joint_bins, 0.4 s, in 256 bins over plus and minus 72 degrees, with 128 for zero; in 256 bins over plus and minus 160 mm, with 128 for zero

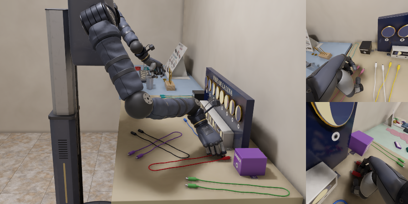R joints 27 31 -58 87 -2 -86 133, 537 -251 -2, 33 9 -94, 27 -96 0, 12, tips 18 28 106, 18 66 108, 6 43 74, -10 40 66, -22 39 60. L joints 25 100 -75 139 0 -49 136, 347 379 165, 22 -26 -94, -77 -64 0, 12, tips 17 -28 106, 18 -66 108, 6 -43 74, -10 -40 66, -21 -39 60. Torso joints 823. Base. Camera 186 -1346 558, 7 95 -30, 100 -7 2

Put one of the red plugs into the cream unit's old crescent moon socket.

128 129 128 128 128 129 128 6 128 130 128 129 123 128 128 128 128 128 128 128 128 128 128 128 128 128 128 128 128 128 32 128 128 128 128 128 128 128 128 128 128 128 128 128 128 128 128 128 128 128
